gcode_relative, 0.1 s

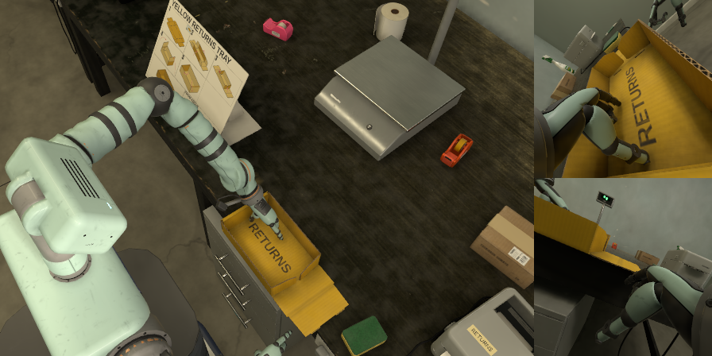R 307 -205 763, 47 38 -80, 88 -18 43, 61, tips 12 -11 103, 13 89 104, 5 37 63. L 469 50 810, 1 -1 -100, -34 94 -1, 61, tips 13 11 101, 13 -89 103, 5 -36 63. Base. Camera 87 -472 2062, 32 44 -84, 81 -59 0

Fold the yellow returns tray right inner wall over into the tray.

T2 G91 G1 X0.0 Y0.0 Z0.0 A0.0 B0.0 C0.0 S45.7
T2 M100 (thumb) 1.2 0.0 0.0
